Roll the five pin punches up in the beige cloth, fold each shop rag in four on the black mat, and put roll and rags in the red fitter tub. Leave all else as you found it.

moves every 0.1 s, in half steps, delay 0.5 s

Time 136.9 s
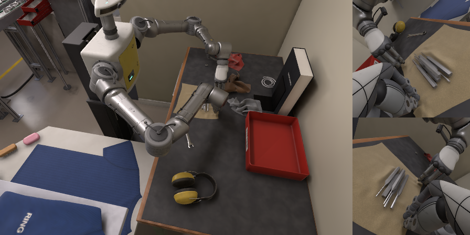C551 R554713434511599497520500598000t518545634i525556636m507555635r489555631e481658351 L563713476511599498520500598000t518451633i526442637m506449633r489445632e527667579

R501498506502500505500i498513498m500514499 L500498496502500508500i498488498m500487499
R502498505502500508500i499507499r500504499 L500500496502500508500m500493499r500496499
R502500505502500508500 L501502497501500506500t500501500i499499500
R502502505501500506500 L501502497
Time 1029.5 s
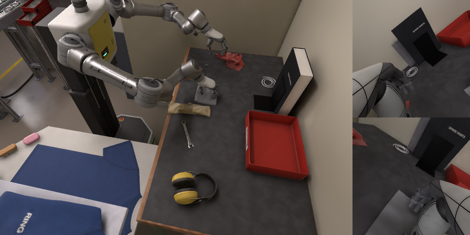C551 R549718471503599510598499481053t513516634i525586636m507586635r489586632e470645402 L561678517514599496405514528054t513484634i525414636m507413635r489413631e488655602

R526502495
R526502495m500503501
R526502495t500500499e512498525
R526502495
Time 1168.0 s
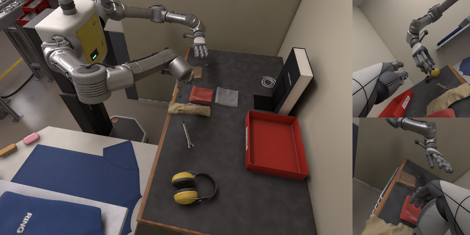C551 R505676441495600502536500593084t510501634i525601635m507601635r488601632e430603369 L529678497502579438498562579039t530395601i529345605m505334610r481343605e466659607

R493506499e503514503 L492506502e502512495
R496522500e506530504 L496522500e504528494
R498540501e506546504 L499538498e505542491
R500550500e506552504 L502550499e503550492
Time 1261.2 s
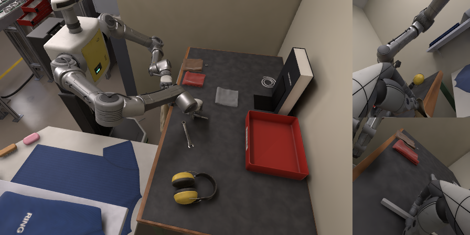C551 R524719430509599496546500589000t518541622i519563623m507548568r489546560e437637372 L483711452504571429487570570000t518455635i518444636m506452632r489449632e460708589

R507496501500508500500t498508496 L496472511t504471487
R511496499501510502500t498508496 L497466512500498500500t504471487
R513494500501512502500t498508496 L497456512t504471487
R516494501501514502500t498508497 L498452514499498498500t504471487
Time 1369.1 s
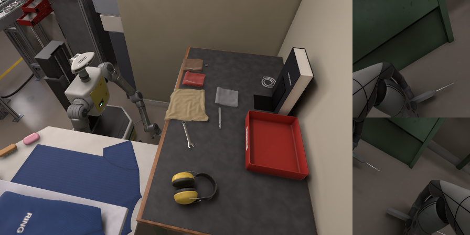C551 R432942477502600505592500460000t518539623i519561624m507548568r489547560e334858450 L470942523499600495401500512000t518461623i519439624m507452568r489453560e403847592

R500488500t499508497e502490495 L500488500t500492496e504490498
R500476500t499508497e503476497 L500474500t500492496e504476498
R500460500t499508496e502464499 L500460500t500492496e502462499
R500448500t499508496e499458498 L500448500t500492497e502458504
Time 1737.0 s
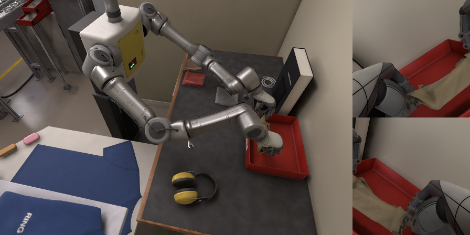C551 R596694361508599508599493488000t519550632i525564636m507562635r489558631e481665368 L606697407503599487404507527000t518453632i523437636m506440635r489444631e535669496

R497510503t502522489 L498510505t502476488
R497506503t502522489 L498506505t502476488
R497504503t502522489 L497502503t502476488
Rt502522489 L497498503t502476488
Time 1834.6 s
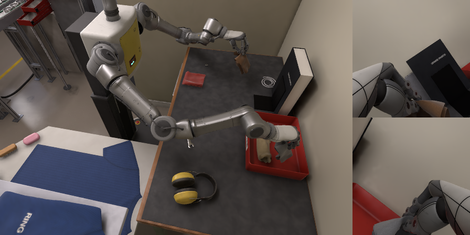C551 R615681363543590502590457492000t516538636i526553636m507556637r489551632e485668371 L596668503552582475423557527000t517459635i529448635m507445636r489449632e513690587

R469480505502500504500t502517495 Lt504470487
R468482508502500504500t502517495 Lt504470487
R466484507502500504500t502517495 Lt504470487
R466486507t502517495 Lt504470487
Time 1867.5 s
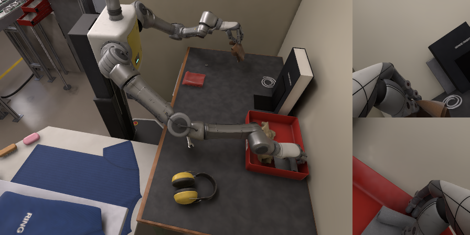C551 R633711359547588499588454487027t515529634i525572636m507572636r489574631e501676382 L595668531555582484419557515000t517459635i529448635m507445636r489449632e500690601

R499486503 Lt504470487
R497486503 Lt504470487
R496484502 Lt504470487
R496486502 Lt504470487
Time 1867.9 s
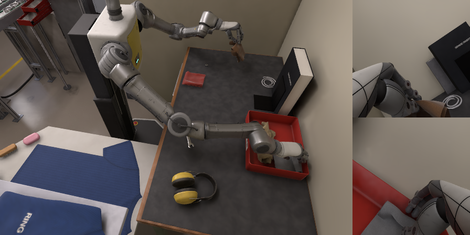C551 R633708359547588499588454487027t515529634i525572636m507572636r489574631e502675382 L595668531555582484419557515000t517459635i529448635m507445636r489449632e500690601

R496486502 Lt504470487
R496486502 Lt504470487
R497486503499500503500 Lt504470487
R499484503 Lt504470487
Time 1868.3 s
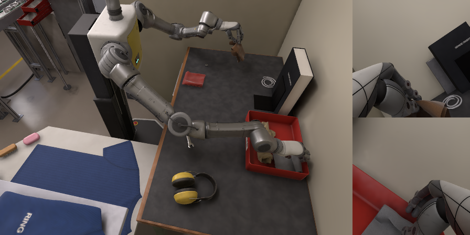C551 R633706359547588499588453487027t515529634i525572636m507572636r489574631e502674381 L595668531555582484419557515000t517459635i529448635m507445636r489449632e500690601

R499484503 Lt504470487
R496486502 Lt504470487
R496486500 Lt504470487
R496486502501500502500 Lt504470487
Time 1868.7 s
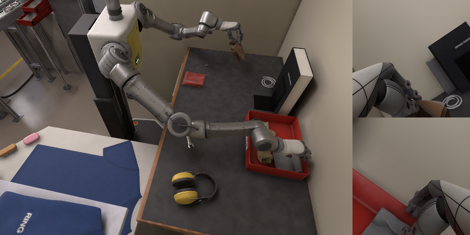C551 R633704359546589499588454487027t515529634i525572636m507572636r489574631e502673381 L595668531555582484419557515000t517459635i529448635m507445636r489449632e500690601

R496486502 Lt504470487
R496486502 Lt504470487
R496486502 Lt504470487
R498486501 Lt504470487
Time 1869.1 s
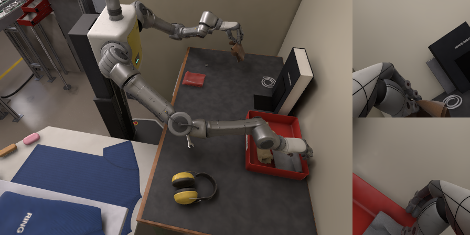C551 R634701359546589499588455487027t515529634i525572636m507572636r489574631e502672380 L595668531555582484419557515000t517459635i529448635m507445636r489449632e500690601

R498484501 Lt504470487
R497484503501500502500 Lt504470487
R497486503 Lt504470487
R497490503 Lt504470487
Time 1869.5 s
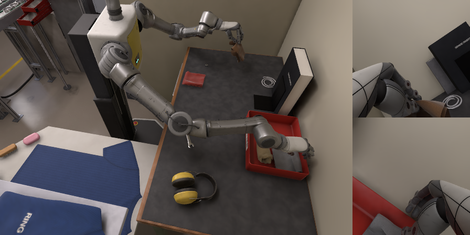C551 R634699359545589499589455487027t515529634i525572636m507572636r489574631e502671380 L595668531555582484419557515000t517459635i529448635m507445636r489449632e500690601

R496494502 Lt504470487
Lt504470487
Lt504470487
Lt504470487
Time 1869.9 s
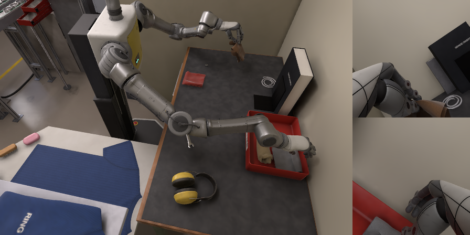C551 R634696359544590499589456487027t515529634i525572636m507572636r489574631e503669380 L595668531555582484419557515000t517459635i529448635m507445636r489449632e500690601

Lt504470487
Lt504470487
Lt504470487
Lt504470487
Lt504470487
Lt504470487
Lt504470487
Lt504470487
Lt504470487
Lt504470487
Lt504470487
Lt504470487
Lt504470487
Lt504470487
Lt504470487
Lt504470487
Lt504470487
Lt504470487
Lt504470487
Lt504470487
Lt504470487
Lt504470487
Lt504470487
Lt504470487
Lt504470487
Lt504470487
Lt504470487
Lt504470487
Lt504470487
Lt504470487
Lt504470487
Lt504470487
Lt504470487
Lt504470487
Lt504470487
R493504503499498503500 Lt504470487
R488516503500498504500 Lt504470487
R486522502501500506500 Lt504470487
R485524505501500506500 Lt504470487
R483522506501500506500 Lt504470487
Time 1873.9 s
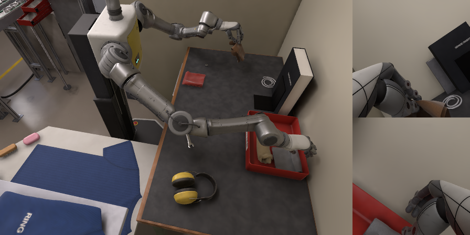C551 R634696359544590500589456487027t515529634i525572636m507572636r489574631e503669379 L595668531555582484419557515000t517459635i529448635m507445636r489449632e500690601

R482524504501500506500 Lt504470487
R484524503501500506500 Lt504470487
R485524505502500508500 Lt504470487
R486520504 Lt504470487
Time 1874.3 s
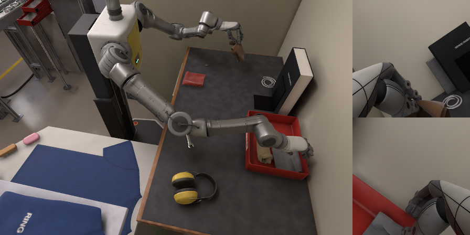C551 R632700359540592500591460488027t515529634i525572636m507572636r489574631e502670379 L595668531555582484419557515000t517459635i529448635m507445636r489449632e500690601

R493516503500500504500 Lt504470487
R496512502 Lt504470487
R496512502501500502500 Lt504470487
R495514502501500502500 Lt504470487
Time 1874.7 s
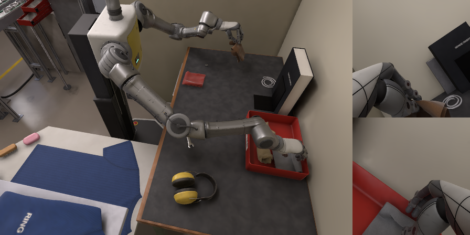C551 R629706360535594501593465487027t515529634i525572636m507572636r489574631e500672379 L595668531555582484419557515000t517459635i529448635m507445636r489449632e500690601

R496512502 Lt504470487
R496514502499500503500 Lt504470487
R496514502 Lt504470487
R496508502501500502500 Lt504470487
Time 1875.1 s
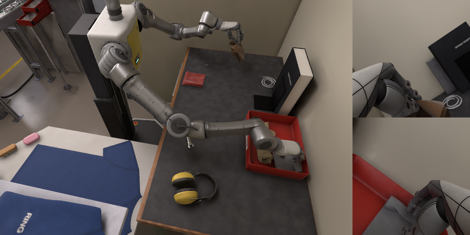C551 R628710360533594501594467487027t515529634i525572636m507572636r489574631e501673380 L595668531555582484419557515000t517459635i529448635m507445636r489449632e500690601

Lt504470487
Lt504470487
Lt504470487
Lt504470487
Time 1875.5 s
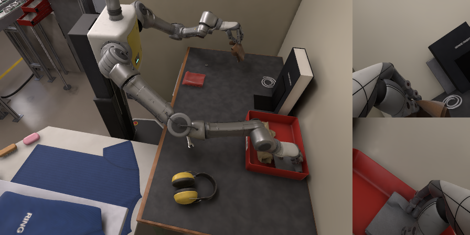C551 R628714360531595501594469487027t515529634i525572636m507572636r489574631e501673381 L595668531555582484419557515000t517459635i529448635m507445636r489449632e500690601

Lt504470487
Lt504470487
Lt504470487
R497500503 Lt504470487
Lt504470487
R499502503 Lt504470487
Lt504470487
R497502503 Lt504470487
R496502502 Lt504470487
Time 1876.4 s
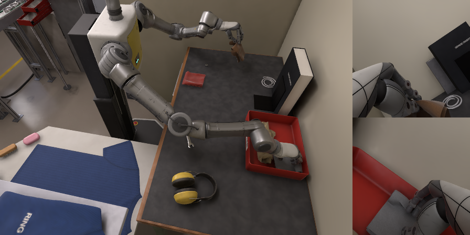C551 R628715360531595501594469487027t515529634i525572636m507572636r489574631e502673381 L595668531555582484419557515000t517459635i529448635m507445636r489449632e500690601

R496502502 Lt504470487
R498502501 Lt504470487
Lt504470487
Lt504470487
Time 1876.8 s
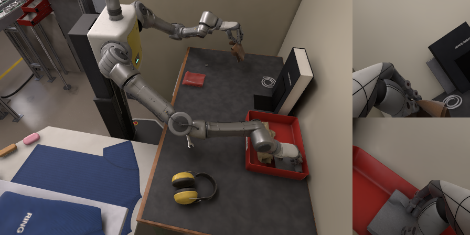C551 R628715360531595501594469487027t515529634i525572636m507572636r489574631e502673382 L595668531555582484419557515000t517459635i529448635m507445636r489449632e500690601

Lt504470487
Rt500498501 Lt504470487
Lt504470487
Lt504470487
Lt504470487
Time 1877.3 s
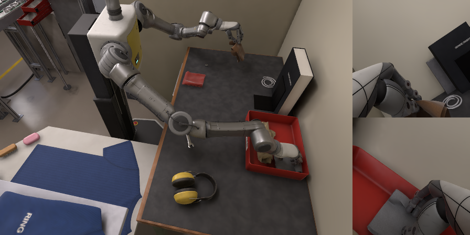C551 R628715360531595501594469487027t515530634i525572636m507572636r489574631e503673382 L595668531555582484419557515000t517459635i529448635m507445636r489449632e500690601

Lt504470487
R495504502t500497500 Lt504470487
R492504502 Lt504470487
R487504501 Lt504470487
R486502502 Lt504470487
R486502504t499494501 Lt504470487
R486502502 Lt504470487
R486502502t499494501 Lt504470487
R486502502 Lt504470487
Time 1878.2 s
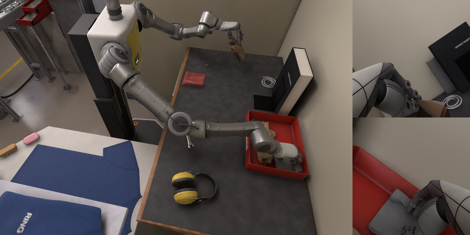C551 R627715361531595501594469487025t515531634i525572636m507572636r489574631e501674381 L595668531555582484419557515000t517459635i529448635m507445636r489449632e500690601

R487502501t499493501 Lt504470487
Lt504470487
Lt504470487
Rt499493501 Lt504470487
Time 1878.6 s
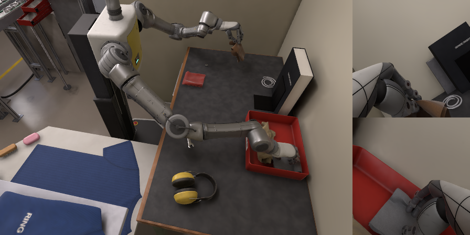C551 R625715361531595501594469487026t515530634i525572636m507572636r489574631e499676379 L595668531555582484419557515000t517459635i529448635m507445636r489449632e500690601

Lt504470487
Lt504470487
Rt499493501 Lt504470487
Lt504470487
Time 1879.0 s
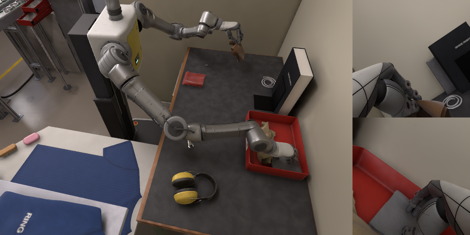C551 R624715361531595501594469487027t515529634i525572636m507572636r489574631e498677379 L595668532555582484419557515000t517459635i529448635m507445636r489449632e500690601

Lt504470487
Lt504470487
Lt504470487
Lt504470487
Lt504470487
Rt499493502 Lt504470487
Lt504470487
R496504500 Lt504470487
Lt504470487
Lt504470487
Lt504470487
Lt504470487
Rt499493500 Lt504470487
Lt504470487
Lt504470487
Rt499493501 Lt504470487
Lt504470487
Lt504470487
Lt504470487
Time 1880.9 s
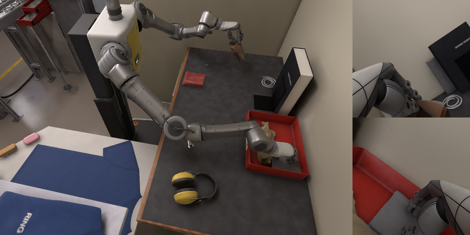C551 R624715361531595501594469487027t515529634i525572636m507572636r489574631e498677379 L595668531555582484419557515000t517459635i529448635m507445636r489449632e500690601

Lt504470487
Lt504470487
Lt504470487
Lt504470487
Lt504470487
Lt504470487
Lt504470487
Lt504470487
Lt504470487
Lt504470487
Lt504470487
Lt504470487
Lt504470487
Lt504470487
Lt504470487
Rt499494501 Lt504470487
Lt504470487
Lt504470487
Lt504470487
R496504500 Lt504470487
R496498500 Lt504470487
R496490500 Lt504470487
R496480500t499495501 Lt504470487
R494468501t500498501 Lt504470487
R491456504t501503500 Lt504470487
R485452507499498498500t501505499 Lt504470487
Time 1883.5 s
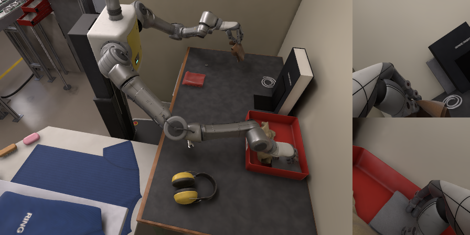C551 R624715361531595501594469487029t515527634i525572636m507572636r489574631e497677378 L595668531555582484419557515000t517459635i529448635m507445636r489449632e500690601

R482450508t501505499 Lt504470487
R480452509499500498500 Lt504470487
R478454510501500497500 Lt504470487
R476454511501500497500 Lt504470487
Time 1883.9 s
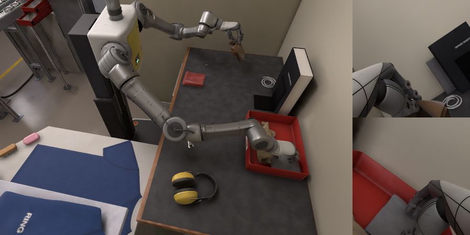C551 R623709362531595501594469487033t514523635i525572636m507572636r489574631e496676376 L595668531555582484419557515000t517459635i529448635m507445636r489449632e500690601

R475456513 Lt504470487
R472460515499500498500 Lt504470487
R470464520 Lt504470487
R468468526499498498500 Lt504470487
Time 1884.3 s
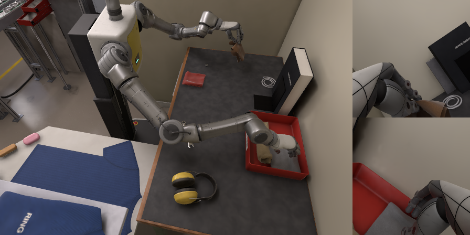C551 R619699363533594501594467487028t515528635i525572636m507572636r489574631e492676372 L595668531555582484419557515000t517459635i529448635m507445636r489449632e500690601

R466470527501496497500 Lt504470487
R464474527501496497500 Lt504470487
R463480530501496497500 Lt504470487
R462482533502494499500 Lt504470487
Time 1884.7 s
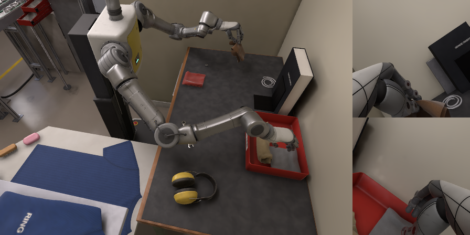C551 R614691366535594501593466487028t515528635i525572636m507572636r489574631e488676368 L595668531555582484419557515000t517459635i529448635m507445636r489449632e500690601

R462484533500494500500 Lt504470487
R463486535499496498500 Lt504470487
R465486534 Lt504470487
R463486535502496499500 Lt504470487
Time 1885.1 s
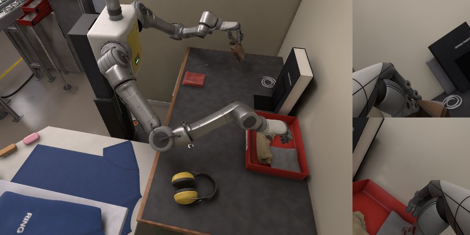C551 R606685373537593502592463490028t515528635i525572636m507572636r489574631e482679365 L595668531555582484419557515000t517459635i529448635m507445636r489449632e500690601

R462486533 Lt504470487
R462486533499496498500 Lt504470487
R463486535499496498500e485502491 Lt504470487
R463486535502496499500e485502491 Lt504470487
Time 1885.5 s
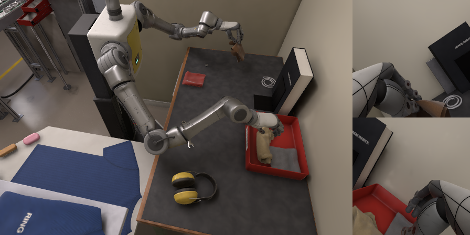C551 R599682380538592502592462492028t515528635i525572636m507572636r489574631e477681364 L595668531555582484419557515000t517459635i529448635m507445636r489449632e500690601

R462486533502496499500 Lt504470487
R462484533499496498500 Lt504470487
R462486533499496498500 Lt504470487
R464486532499496498500 Lt504470487
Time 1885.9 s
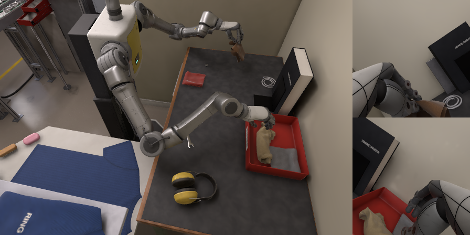C551 R591679387539592503592461495028t515528635i525572636m507572636r489574631e473683362 L595668531555582484419557515000t517459635i529448635m507445636r489449632e500690601

R465486534501496497500 Lt504470487
R464486532502496499500 Lt504470487
R467488528500496500500 Lt504470487
R471490524 Lt504470487
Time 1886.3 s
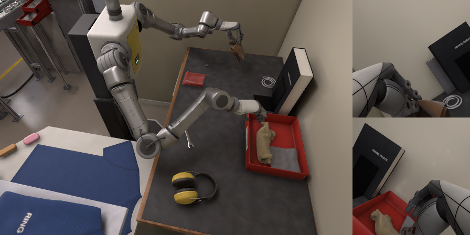C551 R583677394541591504591459497028t515528635i525572636m507572636r489574631e469685361 L595668531555582484419557515000t517459635i529448635m507445636r489449632e500690601

R478492519500498500500 Lt504470487
R484494514 Lt504470487
R491496509 Lt504470487
Lt504470487
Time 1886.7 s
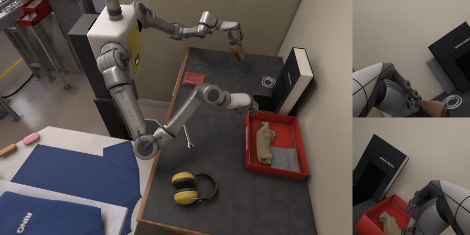C551 R576674400542591505591458499028t515528635i525572636m507572636r489574631e466686360 L595668531555582484419557515000t517459635i529448635m507445636r489449632e500690601

Lt504470487
Lt504470487
Lt504470487
Lt504470487
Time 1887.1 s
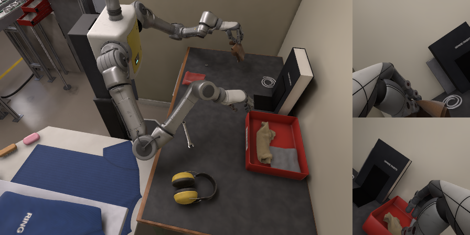C551 R573673403542591506591458500028t515528635i525572636m507572636r489574631e466686360 L595668531555582484419557515000t517459635i529448635m507445636r489449632e500690601

Lt504470487
Lt504470487 B500500494
Lt504470487 B500500482
Lt504470487 B499500468
Lt504470487 B499500455
Lt504470487 B499500444
Lt504470487 B499500436
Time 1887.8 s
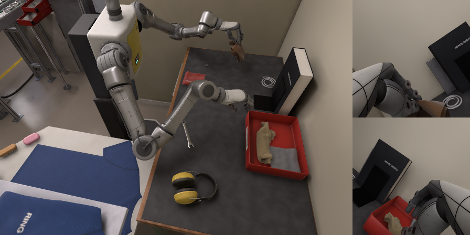C551 R572673403542591505591458500028t515528635i525572636m507572636r489574631e465686360 L595668530555582483419557515000t517459635i529448635m507445636r489449632e501690600

Lt504470487 B499500430
Lt504470487 B499500426
Lt504470487 B499500426
Lt504470487 B499500429
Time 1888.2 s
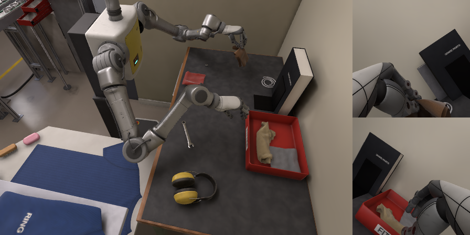C551 R562673387542591501590458490028t515528635i525572636m507572636r489574631e447686355 L598668511553582478421557524000t517459635i529448635m507445636r489449632e513690589

Lt504470487 B499500434
Lt504470487 B499500442
Lt504470487 B499500453
Lt504470487 B499500465
